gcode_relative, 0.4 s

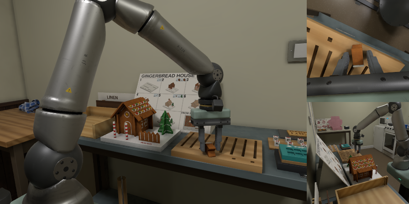R 380 -268 46, -5 -3 -100, -50 86 0, 38. Base. Camera -212 -390 299, 87 47 -18, 47 -88 -4

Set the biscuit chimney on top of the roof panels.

G91 G1 X1.8 Y0.9 Z-2.3 A-7.9 B13.6 C-0.9 S37.9
